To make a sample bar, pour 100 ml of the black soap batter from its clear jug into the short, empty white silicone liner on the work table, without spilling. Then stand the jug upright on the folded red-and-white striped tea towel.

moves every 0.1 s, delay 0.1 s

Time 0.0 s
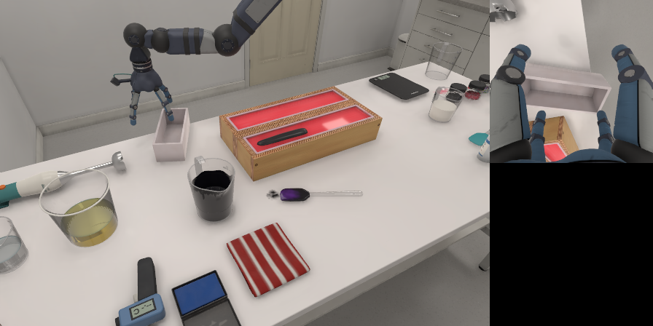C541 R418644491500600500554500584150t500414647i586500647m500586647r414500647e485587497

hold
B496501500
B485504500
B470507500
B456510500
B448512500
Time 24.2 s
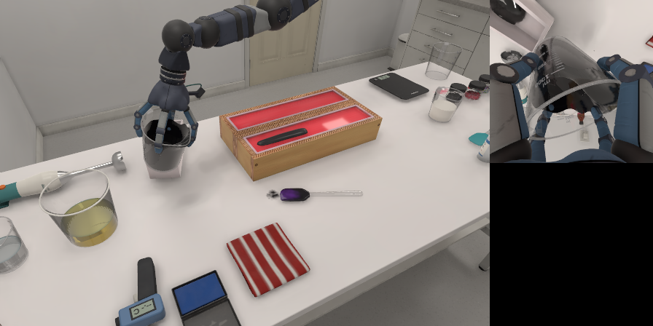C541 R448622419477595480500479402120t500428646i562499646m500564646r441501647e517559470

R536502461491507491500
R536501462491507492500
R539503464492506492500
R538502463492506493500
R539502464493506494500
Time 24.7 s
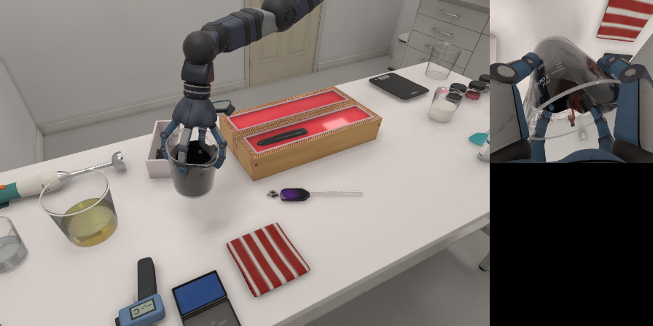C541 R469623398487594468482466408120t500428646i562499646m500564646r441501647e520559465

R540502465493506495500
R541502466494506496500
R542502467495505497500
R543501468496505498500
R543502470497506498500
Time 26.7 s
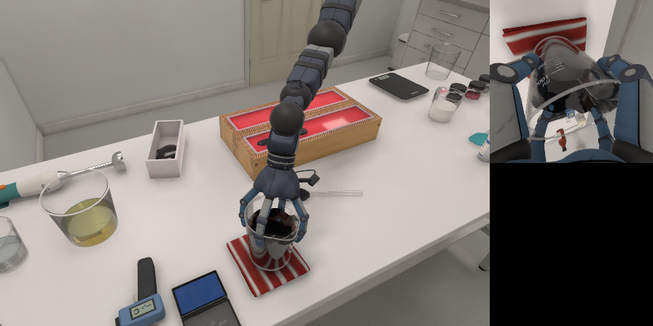C541 R513647366488590459460458419120t500428646i562499646m499564646r441501647e549571449

hold
R500499499
R500499498
R500499498499500500500
hold
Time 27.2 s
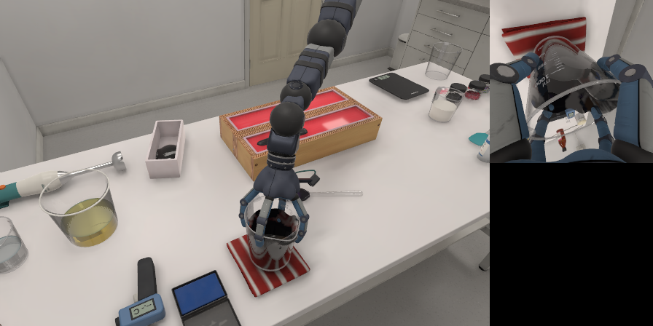C541 R513647366488590459460458419120t500428646i562499646m499564646r441501647e549570449

hold
R500500500
Rt500544495i442501482m500449489r555499481
Rt500521501i470501497m500474499r529499496
Rt500499500i500500501m500500501r500500501
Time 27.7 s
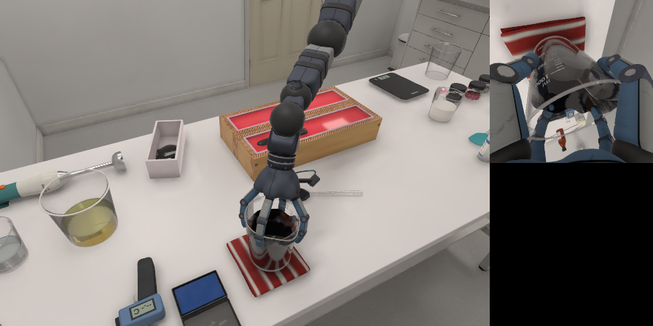C541 R513647366488590459460457419120t500427646i562499646m499564646r441501647e549571449

hold
R500501500i500501500m500500501r500501500
Rt500501500i500501500r500501500
Rt500499500m500499500
Rt500497500i504500500m500502500r495500500
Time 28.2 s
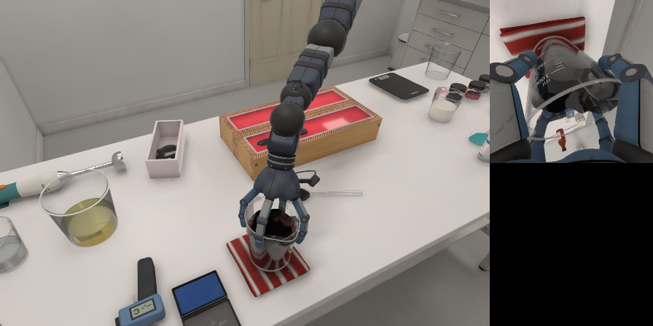C541 R513647365488590459460457419127t500424646i565498647m499568646r438501647e549570449

Ri509501499m500506500r488499499
Rt500497500i512501499m501510500r486499499
Rt500496501i511501500m501513500r487499500
Rt500494501i510501500m500511500r489500500
Rt500495501i509501500m500508500r491500500
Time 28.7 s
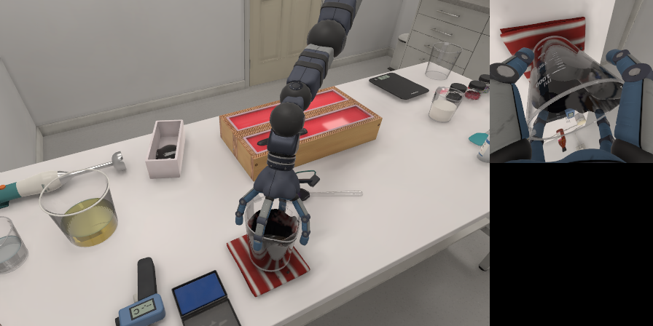C541 R513647366488590458460457419147t500418646i579499646m500581646r421500647e549570449

Rt500497500m500503500
hold
hold
hold
R500498501
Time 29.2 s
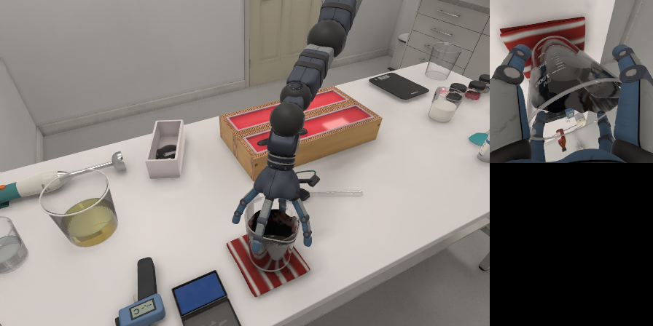C541 R513647366488590458460457419150t500414646i586500646m500586646r414500646e549571449

R501495502
R502490505
R502484508
R503477511
R504472512
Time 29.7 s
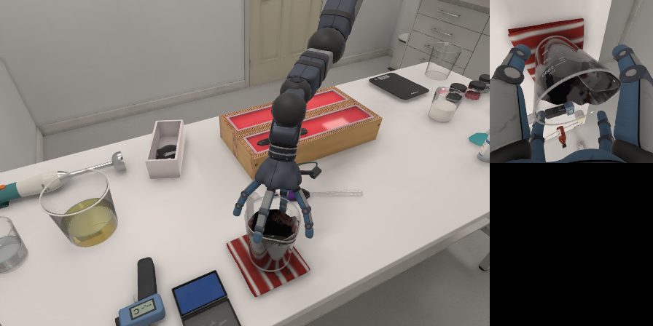C541 R514641368488590458460457419150t500414646i586500646m500586646r414500646e550576453

R504473512
R503476511
R502483508
R501489505
R500494502
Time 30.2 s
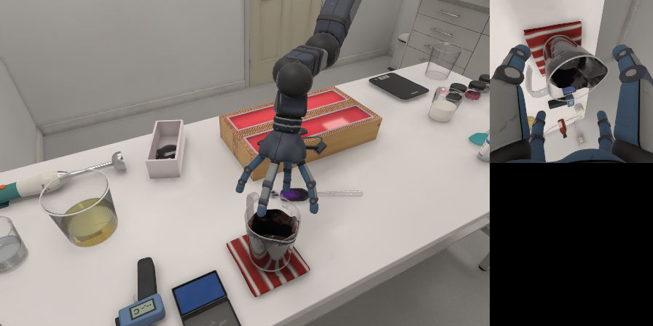C541 R516629374487590458460457419150t500414646i586500646m500586646r414500646e549581459

hold
hold
R501500500
hold
R500500500
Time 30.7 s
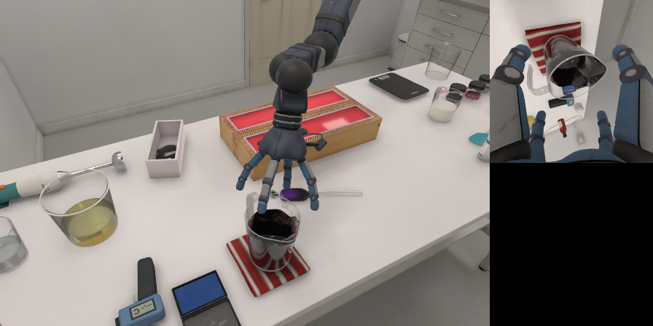C541 R516628374488590458460457419150t500414646i586500646m500586646r414500646e548580459

hold
hold
hold
hold
hold
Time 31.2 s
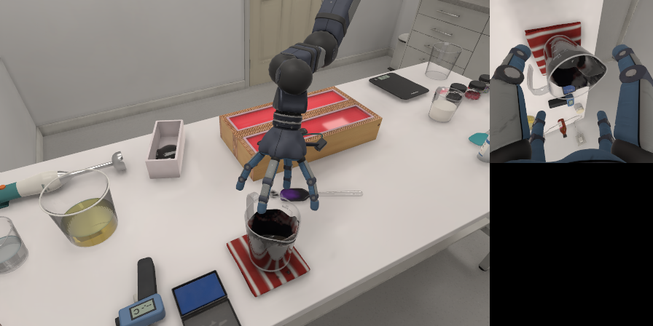C541 R516628374488590458460457419150t500414646i586500646m500586646r414500646e547580459

hold
hold
hold
hold
hold
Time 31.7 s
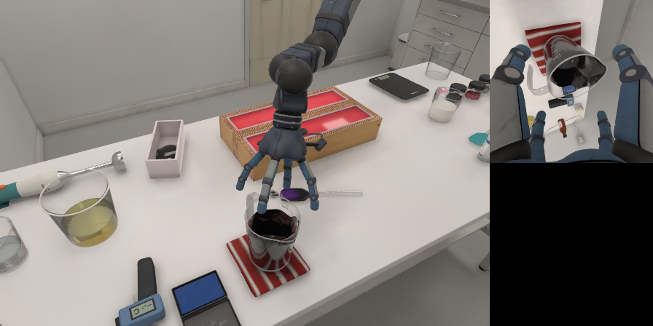C541 R516628374488590458460457419150t500414646i586500646m500586646r414500646e547580459

hold
hold
hold
hold
hold
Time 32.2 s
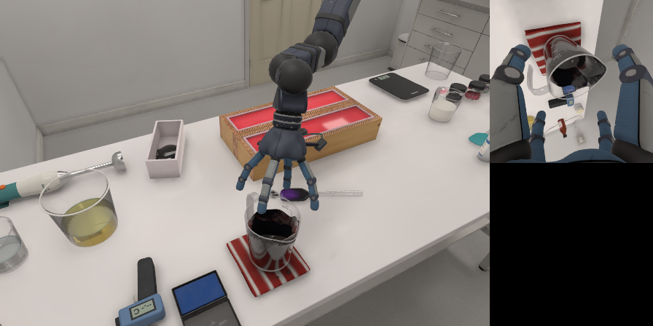C541 R516628374488590458460457419150t500414646i586500646m500586646r414500646e547580459

done
